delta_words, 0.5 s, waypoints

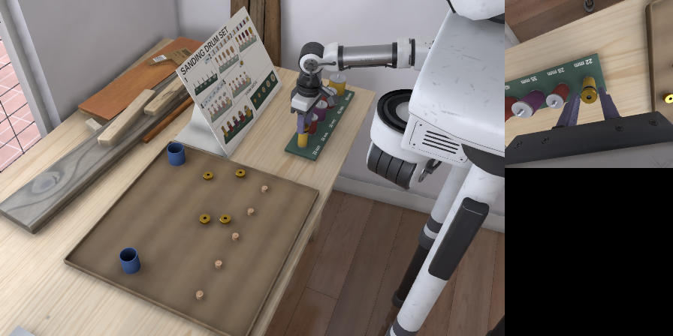R 160 862 1053, -1 100 0, -51 0 -86, 35. Base. Camera 952, 1 70 71, 100 -1 0

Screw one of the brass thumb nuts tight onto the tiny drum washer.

R near 1 cw 9 close 18
